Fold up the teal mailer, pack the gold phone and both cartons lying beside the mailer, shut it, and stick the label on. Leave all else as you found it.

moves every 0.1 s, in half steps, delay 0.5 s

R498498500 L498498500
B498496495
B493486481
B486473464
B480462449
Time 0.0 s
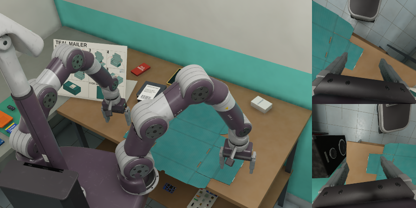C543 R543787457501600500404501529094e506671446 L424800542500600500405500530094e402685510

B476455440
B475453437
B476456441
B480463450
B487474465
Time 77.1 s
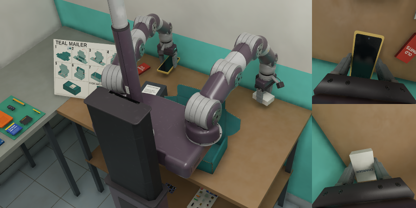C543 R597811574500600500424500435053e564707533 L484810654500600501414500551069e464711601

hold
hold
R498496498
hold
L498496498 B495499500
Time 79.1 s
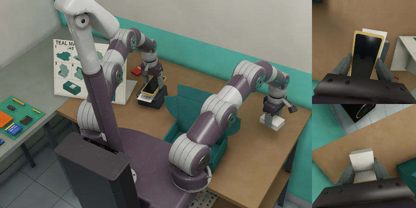C543 R590800520500600500426500432053e552701483 L463800596500600500412500548069e446699549

B469492503
B479494503
B489497502
hold
hold
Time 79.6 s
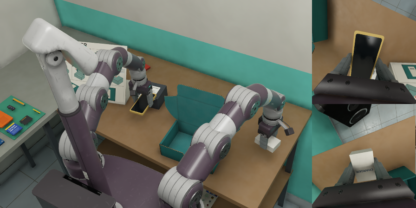C543 R579800492500600500428500430053e541701451 L451800565500600500411500546069e433699514

hold
R497496495
hold
hold
hold
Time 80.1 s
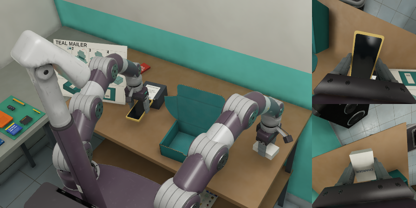C543 R577800487500600500429500430053e539701445 L448800560500600500411500545069e431699508

hold
L515496458500528500500
L531494419500556500500
L541492404500566500500
L546492406500568500500
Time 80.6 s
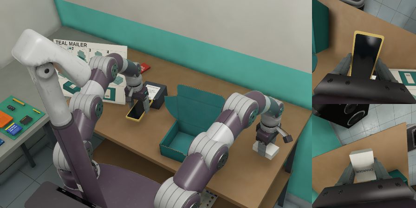C543 R577800487500600500429500430053e539701445 L448800559500600500411500545069e430699508

L555496413498568500500
L565498424498566500500
L577500436498566500500
L585502446498568500500
L589504455500568500500
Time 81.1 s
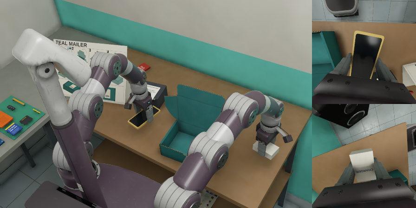C543 R577800487500600500429500430053e539701445 L455800544500600501435499576069e435691502

L592504460500568498500
L592504460500566498500
L594502461500564498500
L595502459498552498500
L590504462498538498500
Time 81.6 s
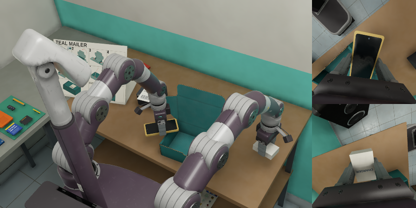C543 R577800487500600500429500430053e539701445 L475801526499600500493500600069e447688493

L556502475500520498500
hold
hold
hold
hold
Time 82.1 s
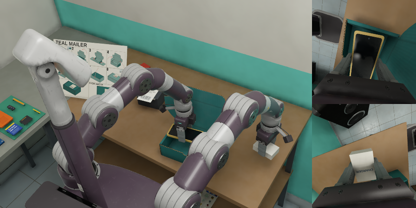C543 R577800487500600500429500430053e539701445 L503802515499600500549501587069e464697483

hold
L498498502
hold
hold
hold
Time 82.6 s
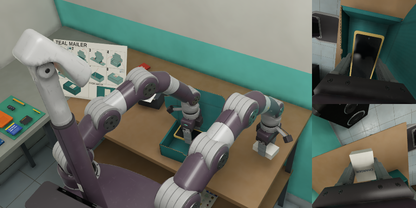C543 R577800487500600500429500430053e539701445 L505803514500600500551500586069e465698482

L496526497
L496556497
L496568497
L498568500
L496568497500498500500
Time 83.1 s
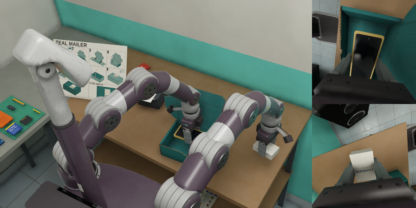C543 R577800487500600500429500430053e539701445 L505803514500600500551500586069e465698483

L496562497
L496546497
L496526497
L496510499
L496502499500500500515
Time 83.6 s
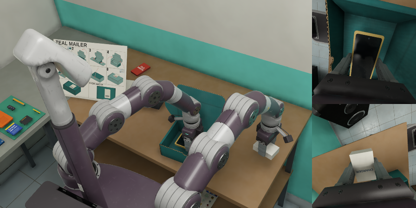C543 R577800487500600500429500430053e539701445 L505819514500600500551500586069e467709485

L496500499500500500500
hold
hold
hold
hold
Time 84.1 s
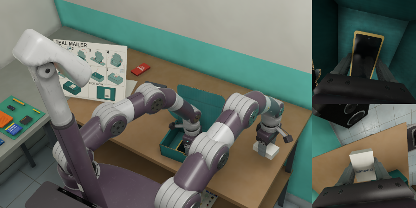C543 R577800487500600500429500430053e539701445 L505827514500600500551500586069e469718486

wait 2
L496496499
L496472499
R490496498 L498442500
R454494496500494500500 L498428498
R415494496500490500500 L496426497500498500500
R396494499500488500500 L494418501500492500500
R394494500500486500500 L489414504500484500500
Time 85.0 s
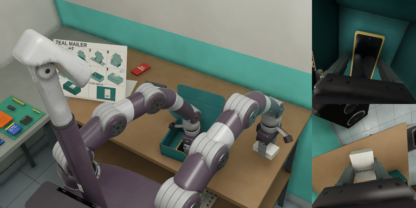C543 R577800487500600500429500430053e539701445 L505827514500600500551500586084e469716485

R397496505500486502500 L472434506498466500500
R399496512498488502500 L451458510498448502500
R402498527498488502500 L437476515500440502500
R407500542500486502500 L431486518500440502500
R413504553500486500500 L430492520500440500500
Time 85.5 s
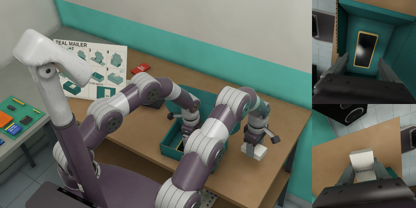C543 R559800487501600501434501425053e529691447 L505807514501600501547499588084e465698483

R419504563502488500500 L432494522500440500500
R424504568502490500500 L432496524500440502500
R430504563502492502500 L433496525500440502500
R455502538 L435496525500440502500
R485498513 L435496527500440500500
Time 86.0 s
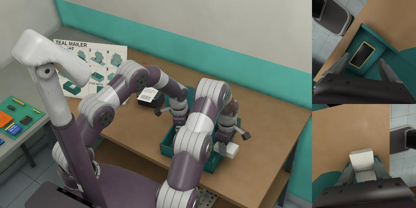C543 R536800492500600500443500418053e517688452 L492798517500600500505500600084e457690485

L435494525500440500500
R500498498 L435494525500442502500
L431496528500454502500
L431496528502468502500
L456496517502482502500
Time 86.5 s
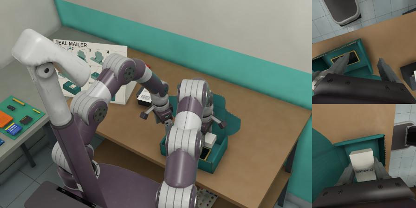C543 R517801508500600500449500414053e505694460 L472798525500600500445500583084e445685491

hold
L500498498500500500500
hold
hold
hold
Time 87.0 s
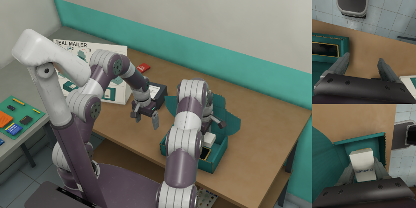C543 R517801508499600500449500414053e505694460 L456797532500600500416500554084e436684495

hold
hold
L501498496
hold
hold
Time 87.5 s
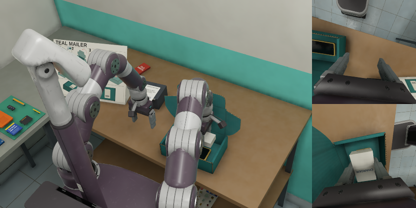C543 R517801508499600500449500414053e505694460 L454797533500600500414500551084e435684495

hold
R500538500
R498576502
R497592504
R497588504
R498562500
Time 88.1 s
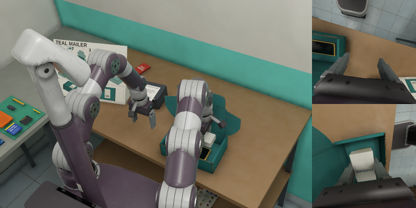C543 R517801508500600500449500414053e505694460 L454797533500600500414500552084e435684495

R498532498502500498500
R499510496
R498500498500500500515
L500498498
hold
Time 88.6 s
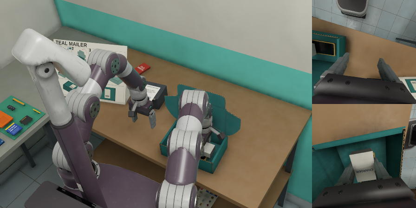C543 R517822509499600499449499414053e506709465 L454797533500600500414500552084e435684495

hold
R501490496
R501452496
R501412496
R504392493
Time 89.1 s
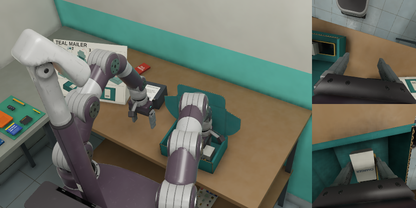C543 R516824509500600500449500414068e506713465 L454797533500600500414500552084e435684495

R510394482
R530418455
R550444429
R559458414
R562464411
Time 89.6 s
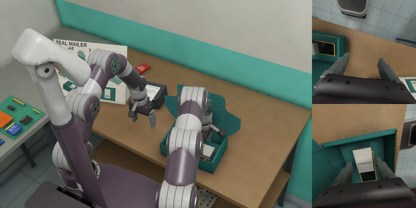C543 R517811509500600500449500414068e506705463 L454797533500600500414500552084e435684495

R562466411
R560468410
R560466410
R562466411
R562468411
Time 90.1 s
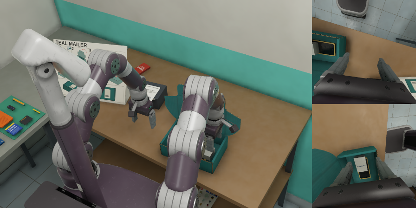C543 R528794493500600501449500414068e511685452 L454797533500600500414500552084e435684495

R562468411
R562466411
R562466411
R562466411
R560466410
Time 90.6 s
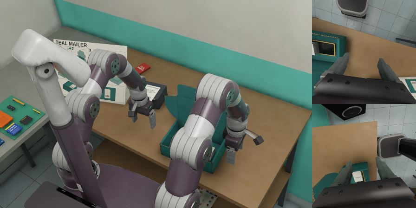C543 R546784468500600501449500414068e521671433 L454797533500600500414500552084e435684495

R559466412500500500500
R556470418
R535482448
R512492480
hold
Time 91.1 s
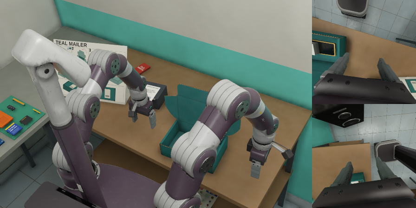C543 R562776446500600500449500414068e526666420 L454797533500600500414500552084e435684495

hold
hold
hold
B501502499
B505507497
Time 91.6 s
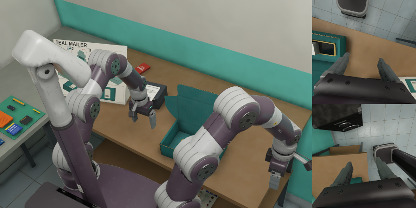C543 R572771433500600501449500414068e529663410 L454797533500600500414500552084e435684495

B510514493
B516521489
B521529486
B526535483
B530540480
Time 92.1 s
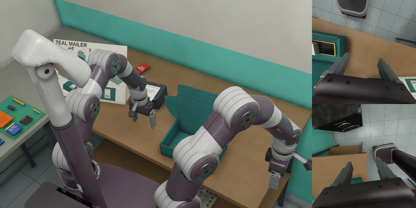C543 R571771433500600501449500414068e528663411 L454796533500600500415500552084e435684497

B534545478
B537549476
B539552474
B540554473
B541555473
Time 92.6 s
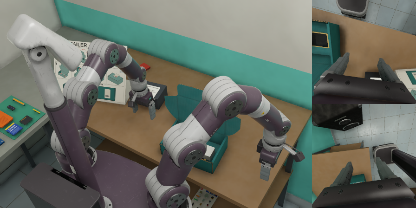C543 R566771443500600500445500417068e523663422 L454797549500600500417500556084e433684511

B542555473
B541554473
B539552474
B537549476
B534544478
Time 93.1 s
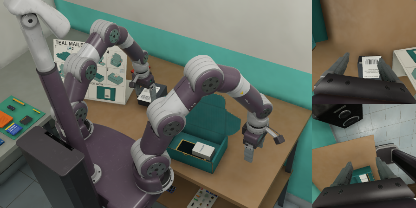C543 R556771466500600500436500423068e511663451 L456797583500600500424500565084e432684549

B530539480
R501500496500500500500 B525534483
B520528486
L499496496 B515521489
B510514493
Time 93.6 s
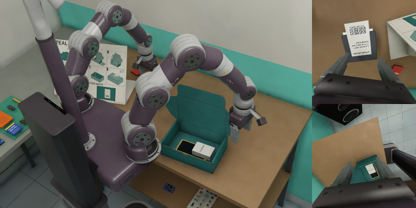C543 R549771487500600500429500429068e503663476 L461797613500600500430500572084e434684582

R499498494 B505507497
hold
hold
hold
hold
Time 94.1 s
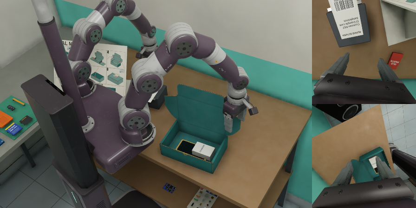C543 R547771497500600500426500433068e500663487 L465797627500600500434500575084e436683596

hold
L509504545
L518510590
L512518607
L499526604
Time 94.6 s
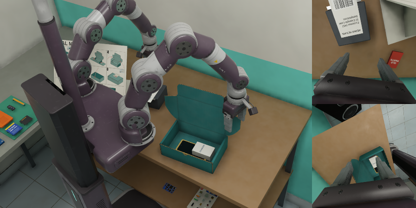C543 R547771497500600500426500433068e500663489 L465796628500600500434500575084e436684598

L471536590
L444546574502502498500
L424552560
L416554550
L415556545
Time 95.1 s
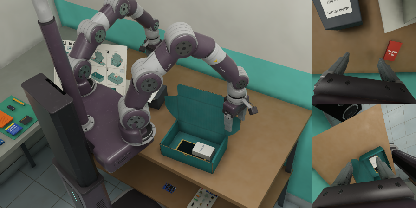C543 R547771497500600500426500433068e500663489 L468800646500600499434500575084e436693606

L422552541
L451532527
L482510508
L496498499
hold
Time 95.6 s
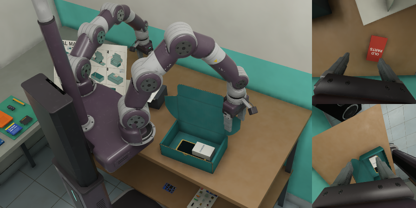C543 R547771497500600500426500433068e499663489 L451813664500600499434501576084e428707619

L498502498
L496524497
L497542495
L496538497
L498524498
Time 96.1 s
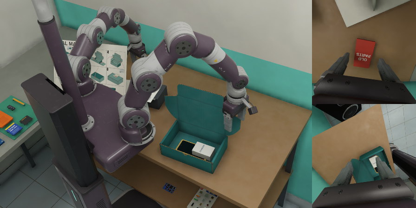C543 R547771497500600500426500433068e500663489 L443819669500600500435500576084e422714623

L498508498502500500500
L498500498
hold
hold
L500498498500500500460
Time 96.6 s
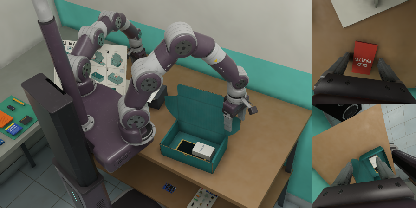C543 R547771498500600500426500433068e500663489 L442827668500600500434500576084e423719624

L500498498500500500460
L498498500500500500460
L498498500500500500490
L498492498500500500490
L498454498500500500490
L500420500
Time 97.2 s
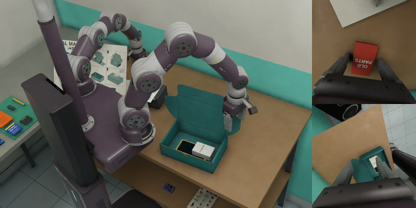C543 R547771497500600500426500433068e500663489 L442827668500600500434500576073e423720624

L498436498
hold
hold
hold
hold
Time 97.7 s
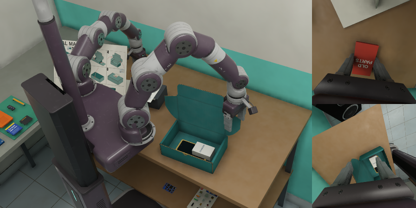C543 R547771498500600500426500433068e500663489 L442824668500600500434499575056e423717623

hold
hold
L535484487
L572470476
L587464467
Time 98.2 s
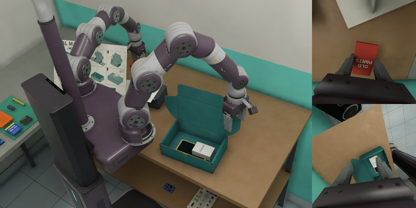C543 R547771498500600500426500433068e500663489 L442816668500600500434500575056e422711622

L582464460
L568464447
L551466431
L533468419
L519470410
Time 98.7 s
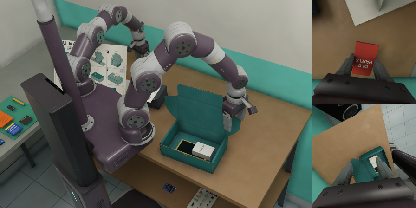C543 R547771498500600500426500433068e500663489 L450813666499600500434499575056e427709620

L511472408
L506476413
L501484445
L498494479
hold
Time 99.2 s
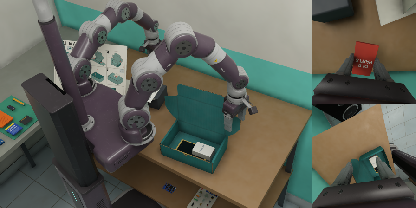C543 R547771497500600500426500433068e500663489 L467804650500600501434499575056e436699610

hold
hold
hold
L496498499
hold
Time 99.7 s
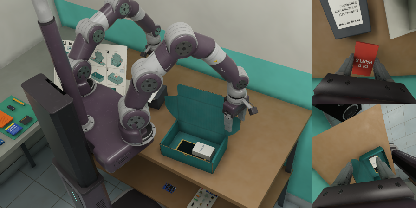C543 R547771497500600500426500433068e500663489 L469800633500600500434499575056e438689601

hold
hold
B499498501
B495493503
L498496498 B490486507
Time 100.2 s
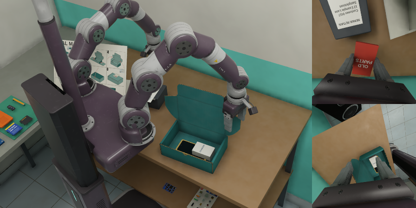C543 R547771497500600500426500433068e500663489 L469800633500600500434500576056e438689601

B485478511
B481471514
B476464517
B472458520
B469453523
B467449525
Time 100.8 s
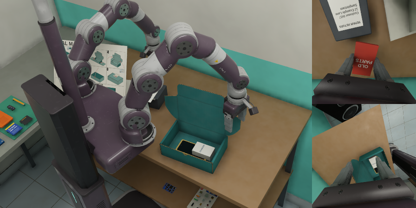C543 R547771496500600500427500432068e500663486 L468800631500600500434500575056e438689597

B465446526
B463443527
B462442528
B462442528
B463443528
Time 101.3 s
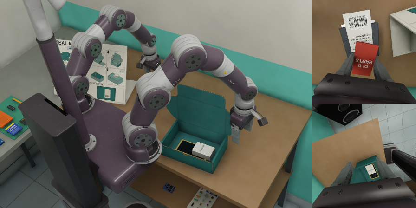C543 R552771481500600500431500427068e505663468 L463800610500600500429500570056e435689575

B465446527
B467449525
B469453522
B472458520
B476464517
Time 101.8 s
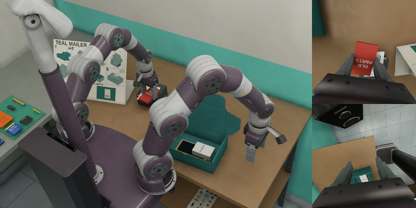C543 R560771459500600500439500421068e515663442 L459800578500600500422500562056e435689540

B481471514
B485478511
B490485508
B495493504
hold
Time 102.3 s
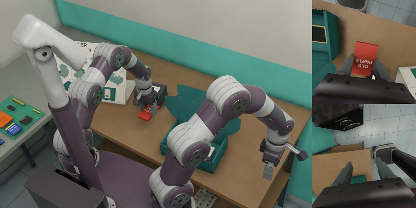C543 R570771441500600500447500415068e526663420 L458800550500600500416500555056e437690511

hold
hold
hold
L534498476
R498498498 L568502459500498500500
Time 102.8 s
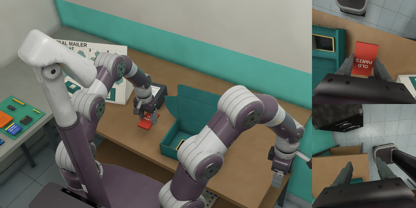C543 R574771434500600500450500413068e531663412 L458799539500600500414500552056e439690499

L581502454500496500500
L581502456
L581504456500498498500
L581504454500498498500
L579502453500498498500
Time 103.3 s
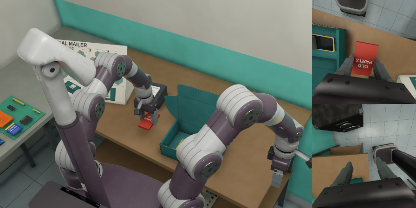C543 R574771434500600500450500413068e531663411 L461800538500600500414500552056e440689498

L575502456500498498500
L547502473
L514500491
L498498500498500498500
hold
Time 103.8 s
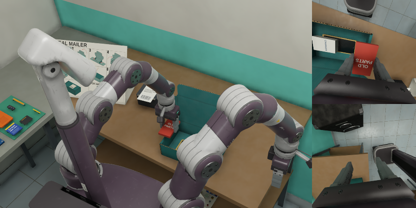C543 R574771434500600500450500413068e531663411 L486801524499600501413499549056e456692489

hold
L498538498
L498578498500502500500
L500594502500504500500
L498588502
